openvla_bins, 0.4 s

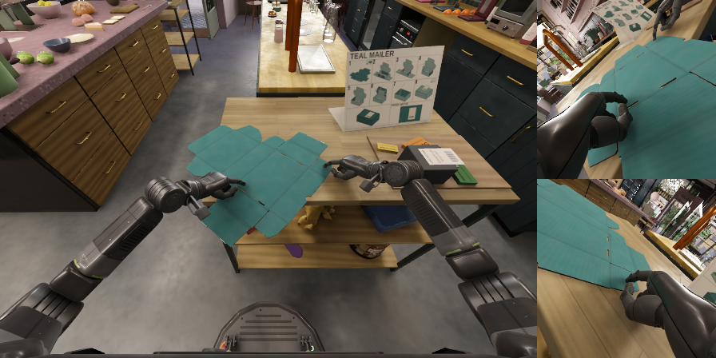R 251 -2 727, -20 47 86, -49 -81 33, 0, tips 33 78 94, 29 110 121, 5 40 64, -10 37 58, -22 37 54. L -133 59 676, 22 48 85, -58 76 -29, 0, tips 32 -78 95, 29 -111 121, 6 -40 64, -9 -38 59, -22 -38 55. Base. Head 0 49. Camera 1399, 0 -64 -77

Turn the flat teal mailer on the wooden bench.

125 117 117 128 128 128 0 128 128 128 128 128 128 128 128 128 128 128 128 128 128 128 125 120 110 129 129 131 0 128 128 128 128 128 128 128 128 128 128 128 128 128 128 128 128 128 128 128 128
